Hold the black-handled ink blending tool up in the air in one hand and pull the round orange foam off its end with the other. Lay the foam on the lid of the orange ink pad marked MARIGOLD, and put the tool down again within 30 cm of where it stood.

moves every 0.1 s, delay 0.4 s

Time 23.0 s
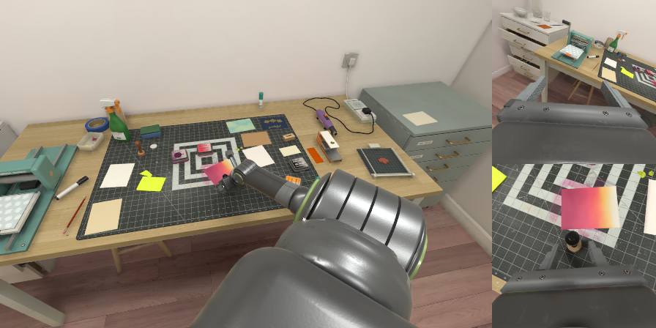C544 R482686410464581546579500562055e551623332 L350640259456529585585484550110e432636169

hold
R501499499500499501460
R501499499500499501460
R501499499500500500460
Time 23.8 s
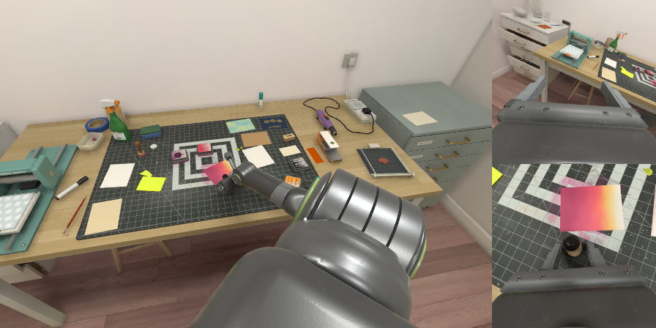C544 R481689412463581546578501562042e547624333 L350640259456529585585484550110e432636169

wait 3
R500493499 L503499502500500498460
R500485498 L505497507500499496460
R498474498 L509493515499498493460
R494467496501498500500 L513491522498497489500
R482465490505493500500 L516489528498496486460
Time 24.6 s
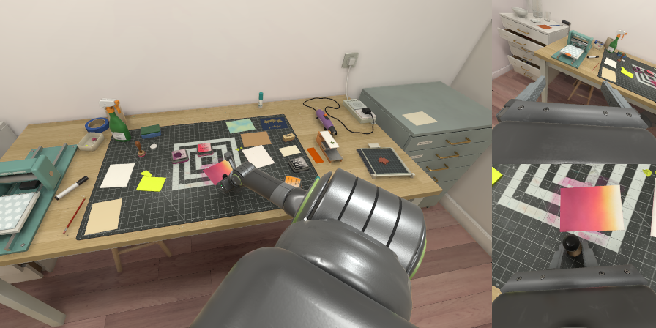C544 R481689412463581546578500562030e547624332 L350640259456529585585484550110e432636169

R470468484508488501500 L517488531497496484460
R463472481509486501500 L518487532497496483474
R461476479510485501500 L519487533498496483500
R461479479510485501500 L519487533498496483500
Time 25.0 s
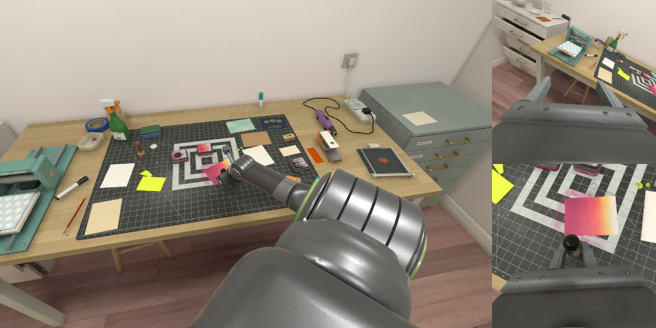C544 R479679411463580547578499563030e551622334 L353638266457535583582475552083e433637176

R462482479510486501500 L519487533497496483500
R462482479510486501500 L520487532497496483500
R461481478510485501500 L520487532497496483500
R462482478510485501500 L520486533497496483500
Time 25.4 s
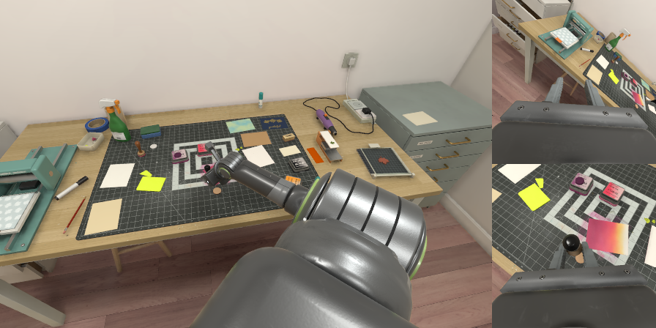C544 R464666403452573548563491577030e548624331 L361633280463549579569458559043e433637194

R462482478510486501500 L520486533498496483500
R462482478510486501500 L520486532498496483500
R462481478510485501500 L519486532498496483500
R462481477510485501500 L519486533497496483500
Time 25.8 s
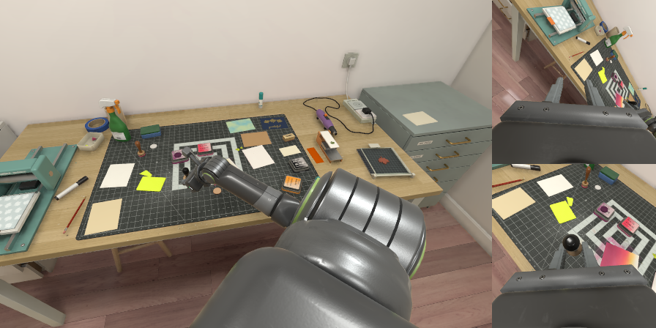C544 R447659394441566547545479587030e540629327 L370628296472561574552445565043e432632213

R462482477510486501500 L520486533497496483500
R463482478510486501500 L521485532498496483500
R463482477510485501500 L521485532498496483500
R463482477510485501500 L521486534498496484500
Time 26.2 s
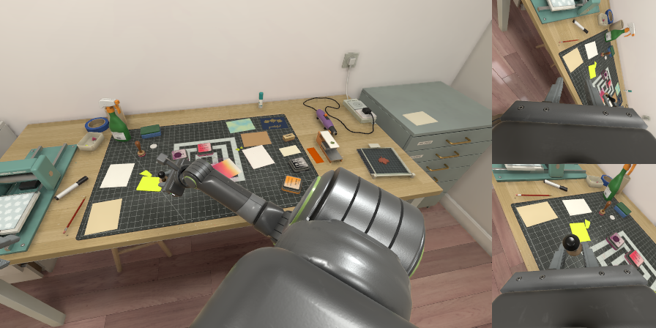C544 R430651385430558542525465590030e530632323 L378622311485569570532436570043e431623229

R463483477510486500500 L521488535498496484500
R467484479509487500500 L521493538498496484500
R472486482507489501500 L520499539498496485500
R480489487505492501500 L516509534499497490500
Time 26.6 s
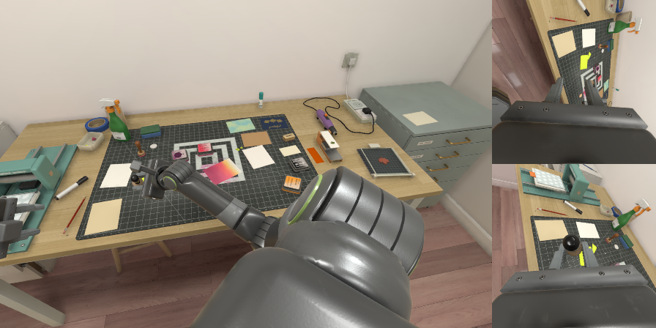C544 R413644375421551534506452587030e518633320 L387616326499575567510434574043e428613241

R488493491504495500500 L511518526500499496500
R495497494 L506517517
L503511509
L501506502
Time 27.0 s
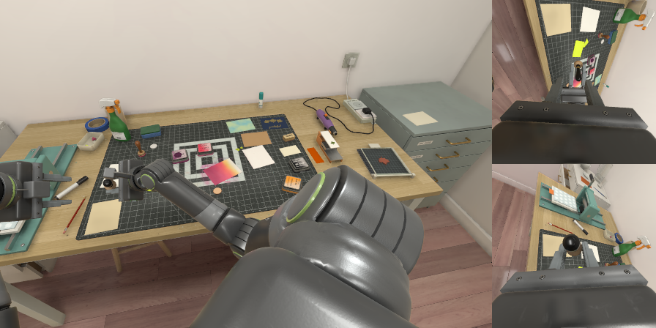C544 R398637367415547524490440580030e507631318 L397613344514576564489437577043e425599251

R501498499 L501501499501500500500
hold
hold
hold
